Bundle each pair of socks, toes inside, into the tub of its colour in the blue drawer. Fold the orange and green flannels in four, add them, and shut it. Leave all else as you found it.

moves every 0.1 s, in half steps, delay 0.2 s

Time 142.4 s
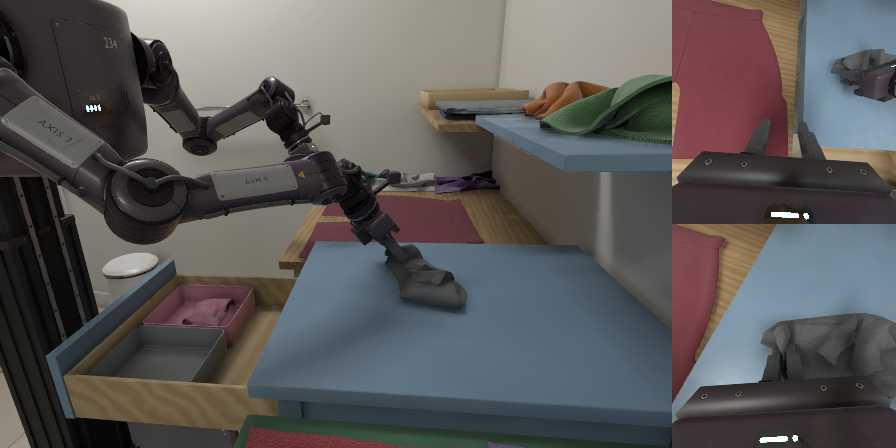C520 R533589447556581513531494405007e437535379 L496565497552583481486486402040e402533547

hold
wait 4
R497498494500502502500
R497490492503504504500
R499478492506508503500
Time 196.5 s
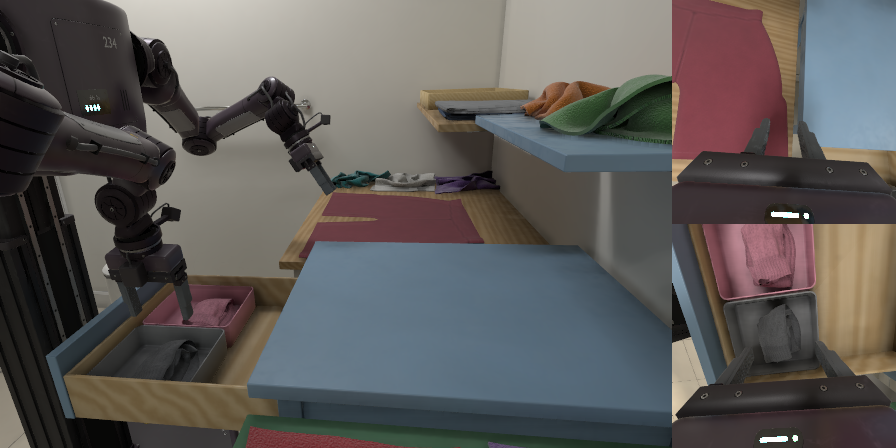C520 R422594406502599512598500483089e434504328 L496565497552583481486486402040e402533547

hold
R504496497500500500460 L501494496502504498496e503490508
R510492497502498498460 L505486491507508493500e510478515
R518486496501498494460 L510478485513512490500e521466523
R525482493501498492500 L515468476518518487500e534458528
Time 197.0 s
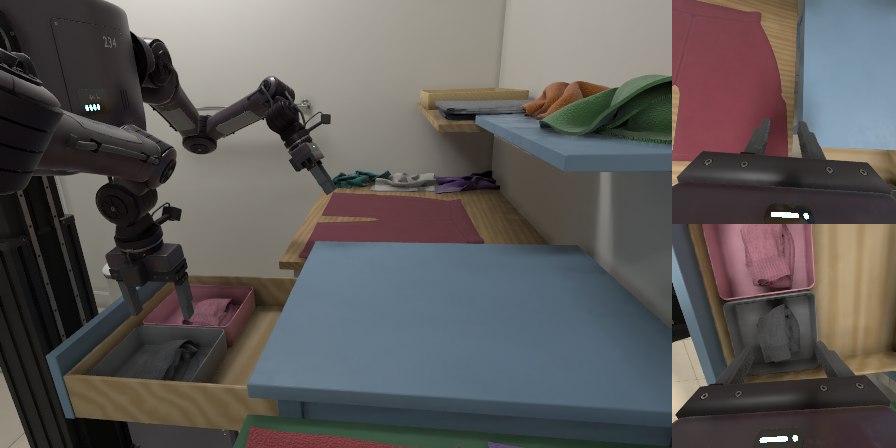C520 R423593406502599512599500483089e434504328 L497564497553583481484488402040e402532547

R531480492499496492500e501476492 L518464471520520485500e541452523
R533480489499496490467e499474492 L520462469520522485500e545456516
R533480489501496490500 L522462469522522485500e547470508
R533482487501496492500 L524462466522522483500e548488493
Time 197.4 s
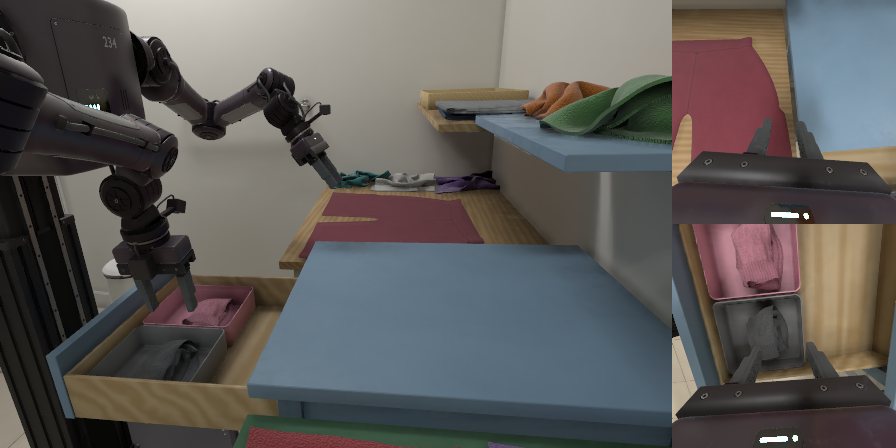C520 R429589404508599512599494486056e433500326 L501558491559580485471503405036e408523552

R535482487501496492500 L523462463522522483500e549490489
R537482487501496490500 L525462460520522485500e550494485
R536482485499498490500 L527460460520522485500e550494481
R538482485499498490500 L527462460522522485500e550496479
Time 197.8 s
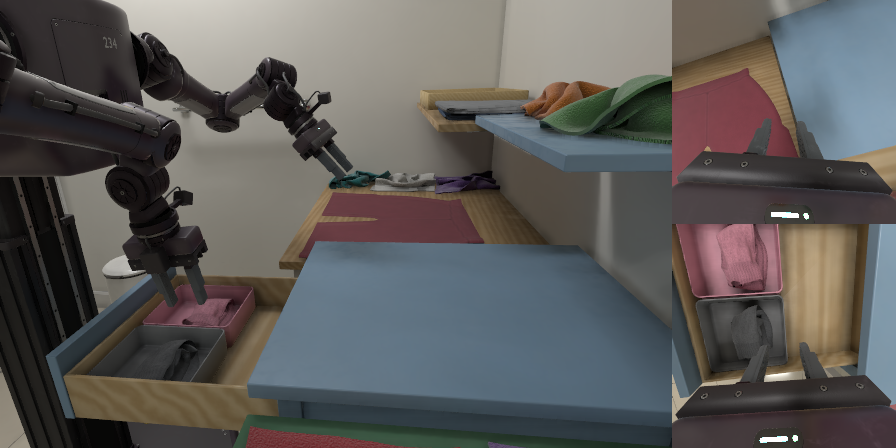C520 R437585402514598513599487489044e431496323 L507550484566574487457524413036e419518552

R538484485501496490500 L527462460522522485500e550494479
R538484483501496492500 L529462458520522485500e547496475
R538484483501496492500 L528460456522522483500
R538486483501496490500 L528460454522522483500
